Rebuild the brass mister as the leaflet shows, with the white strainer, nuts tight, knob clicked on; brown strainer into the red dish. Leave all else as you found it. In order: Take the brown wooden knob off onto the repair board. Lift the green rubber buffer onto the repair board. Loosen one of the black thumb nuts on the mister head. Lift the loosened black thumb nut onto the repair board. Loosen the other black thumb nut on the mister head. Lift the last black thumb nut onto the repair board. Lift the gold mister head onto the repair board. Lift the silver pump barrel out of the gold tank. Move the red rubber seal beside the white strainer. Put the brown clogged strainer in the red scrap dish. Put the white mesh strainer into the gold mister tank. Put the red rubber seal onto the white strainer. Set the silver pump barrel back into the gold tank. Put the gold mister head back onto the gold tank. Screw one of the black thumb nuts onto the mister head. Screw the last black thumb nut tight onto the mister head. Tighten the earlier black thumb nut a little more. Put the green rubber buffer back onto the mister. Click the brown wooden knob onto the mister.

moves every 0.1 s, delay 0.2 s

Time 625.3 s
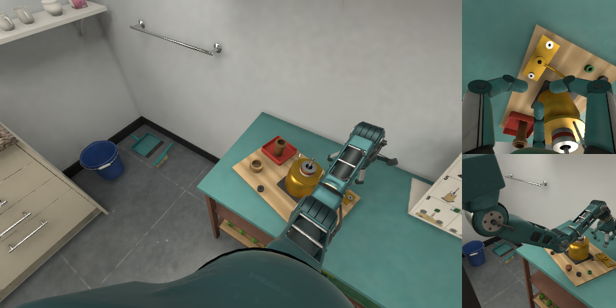C552 R605656352499600499417499444040t500471637i524514636m476514637e548616297

R503517497
R501507499
hold
hold
hold
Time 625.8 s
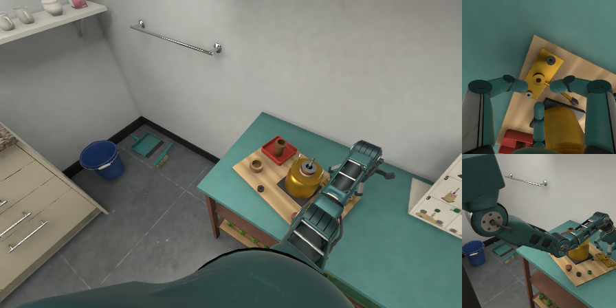C552 R608667350500600500417500445040t500472637i524514636m476514637e549619293

R500507500
R500514500
R500520500
R500521500
R500520500
R500517500t500503500i498499500m503499500
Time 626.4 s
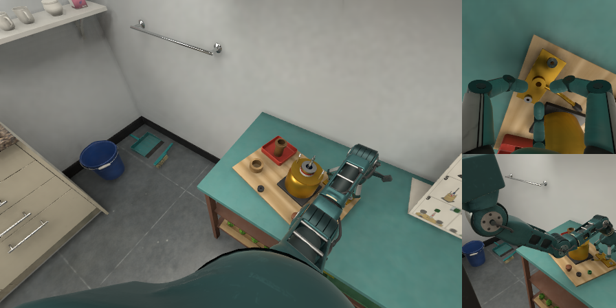C552 R608672350500600500417500445040t500472637i524514636m476514637e549619292

R500511501t500508500i493496500m507496500
R500505500t500501499i498499499m502499499
Rt500506496i491495494m509495494
Rt500512492i483490488m517490488
Rt500517490i479488484m521488484
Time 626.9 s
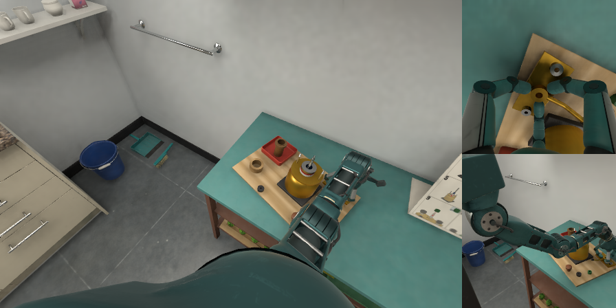C552 R609679350500600500417500445030t500477636i520512636m480512636e548619292

Rt500511494i486492491m515492490
Rt500509495i488493492m513493491
hold
Rt500510494i487493491m514492490
R501497500i486492491
R501492500i486492490m515492489e500491501
R501485501t500511493i485491489m516491488e500483501
R500477501t500513491i483490486m518490485e500478501
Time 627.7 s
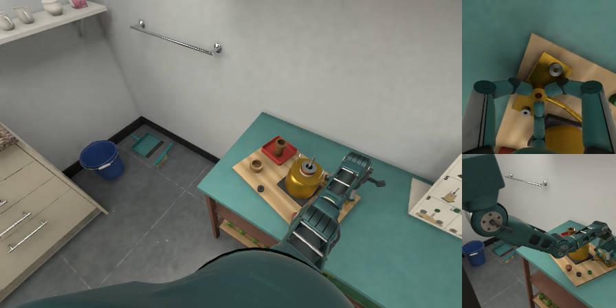C552 R608679350500600500417500445022t500480635i516509634m483510634e548620292

R499471500t500514491i482490485m519489484e500478500
R499468500e500478500
R500473500e500478500
R500477500e500478500
R500476500e500478500
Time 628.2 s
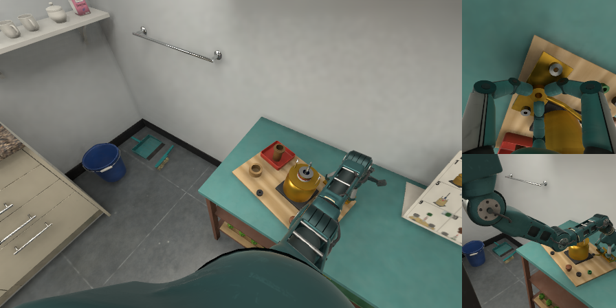C552 R608678350500600500417500445022t500480635i516509634m483510635e548620292

R500476500e500478500
R500477499e500478500
R499477499e500478500
R500476500e500478500
R500477500e500478501
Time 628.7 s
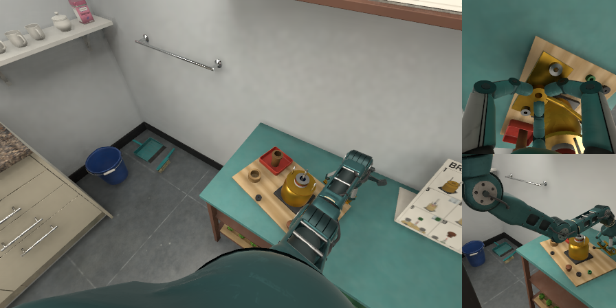C552 R608678350500600500417500445022t500480635i516509634m483510635e548620292

R500478500e500478500
R499477499e500478500
R499476499e500477500
R500474500e500476501
R500476500e501477501
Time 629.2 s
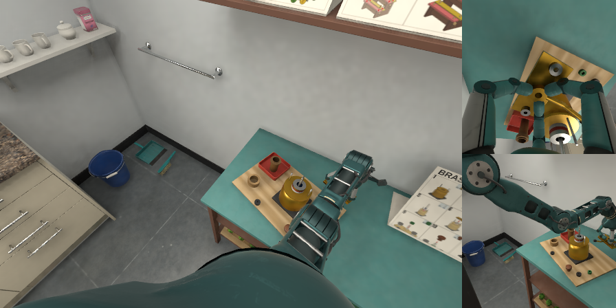C552 R608678350500600500417500445022t500480635i516509634m483510635e548620292

R500480500e500478501
R499487499e500481500
R500492500
hold
R500498500
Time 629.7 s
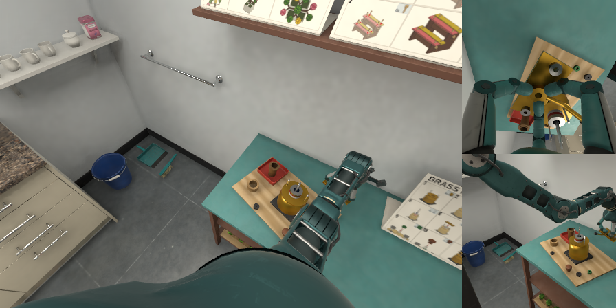C552 R608679350500600500417500445022t500480635i516509634m483510635e548620292

hold
hold
R497493500
R494488500
R488484501500499500500
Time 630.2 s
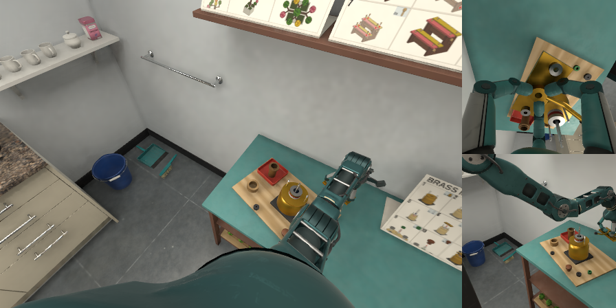C552 R608680350500600500417500445022t500480635i516509634m483510635e548619292

R480482502500498500500
R469481503500497500500
R461481504500497500500
R456482505499497501500
R454483505499497501500
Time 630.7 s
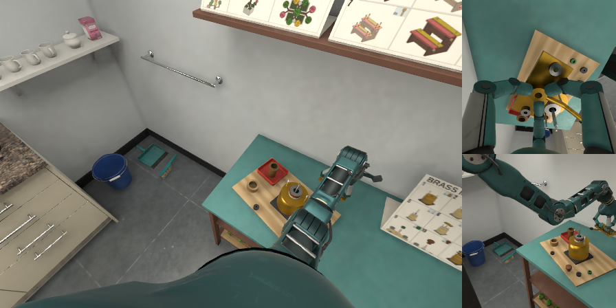C552 R600673351500600500418501443022t500480635i516509634m483510635e543624291

R455488505500497500500
R458494504500497500500
R465500504499497501500
R472504503499497501500
R482508502
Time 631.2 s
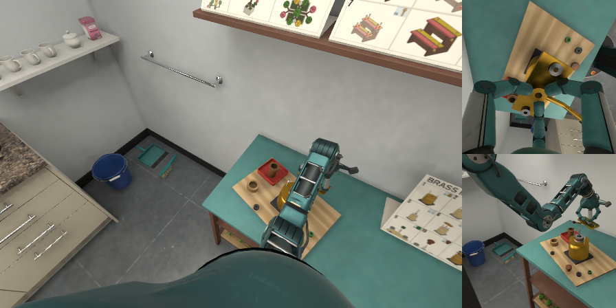C552 R578666353501600501421501439022t500480635i516509634m483510635e531631289

R491508501
R497507500t500513491i481491484m519490483
R499503499
R500501499
hold
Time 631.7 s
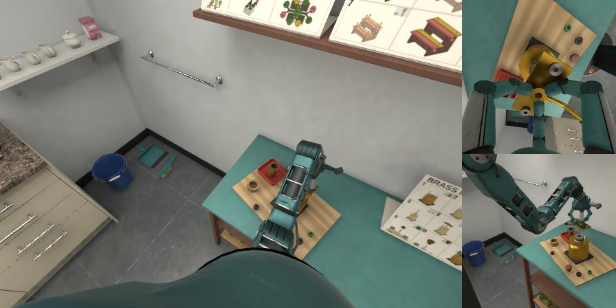C552 R569670354500600500423500437022t500480635i516509634m483510635e527634288

R500499500
Ri481491484m519490483
Ri481491484m519490483
Ri481491484m519490483
Ri481491484m519490483
Rt500513492i481491485m519490483
Ri481491485m519490483
R499497499i481491484m519490483
Ri481491484m519490483
Ri481491484m519490483
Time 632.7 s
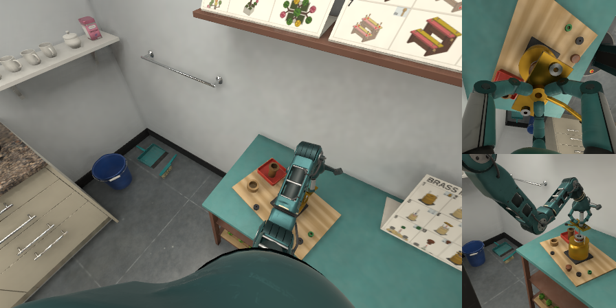C552 R569671354500600500423500437022t500480635i516509634m483510635e526634288

Ri481491484m519490483
Ri481491484m519490483
R500501500i481491484m519490483
R500505500i481491484m519490483
R500508499i481491484m519490483
R500509499i481491484m519490483
R500509499i481491484m519490483
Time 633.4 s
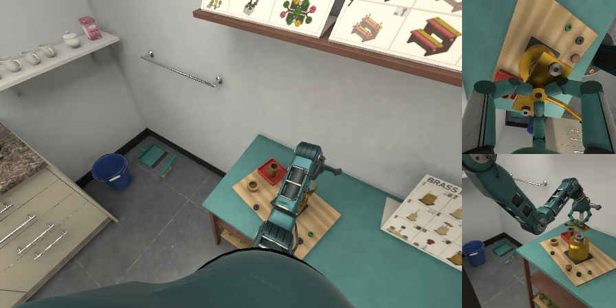C552 R569672354500600500423500436022t500480635i516509634m483510635e526634287

R499508499i481491484m519490483
R499505500i481491484m519490483
R499502500i481491484m520490483
R500499500i481491484m520490483
Ri481491484m520490483
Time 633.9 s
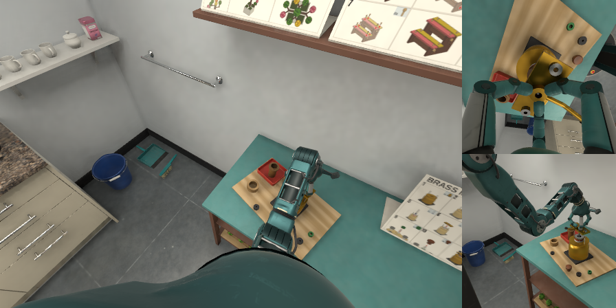C552 R569677354500600500423500437022t500480635i516509634m483510635e526635286

Ri481491484m520490483
R500501499i481491484m520490483
R500506499i481491484m520490483
R500510499i481491484m520490483
R501510500i481491484m520490483
R500509500i481491484m520490483
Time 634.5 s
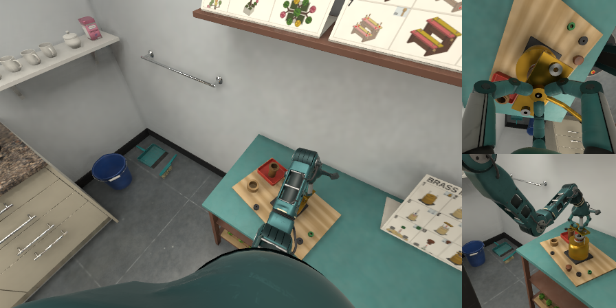C552 R569679354500600500423500436022t500480635i516509634m483510635e525635286

R500509500i481491484m520490482
R500506500i481491484m520490482
R500502499i481491484m520490482
Ri481491484m520490482
Ri481491484m520490482
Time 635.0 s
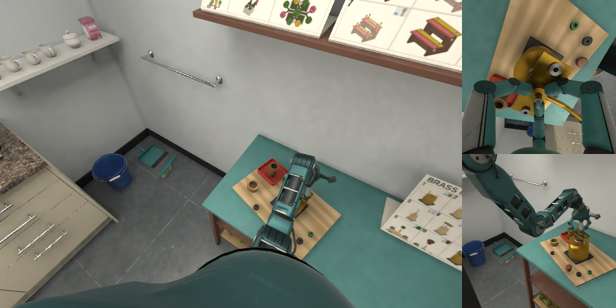C552 R569684354500600500423499437022t500480635i516509634m483510635e525636285

R499498500500499500500i481491484m520490482
Ri481491484m520490482
Ri481491484m520490482
Ri481491484m520490482
R500500500i481491484m520490482
R500504499i481491484m520490482
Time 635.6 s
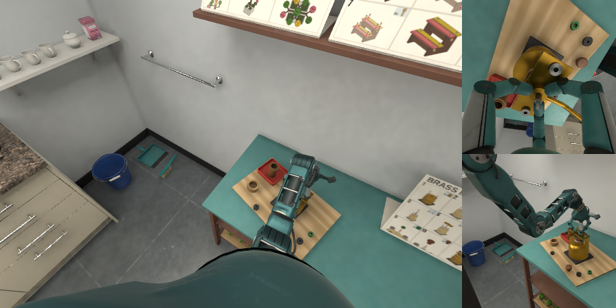C552 R569684354500600500423500436022t500480635i516509634m483510635e525636285

R500507499i481491484m520490482
R500508499500501500500i481491484m520490482
R500506500i481491484m520490482
R500503500i481491484m520490482
R500502500t500507496i489495493m511494492
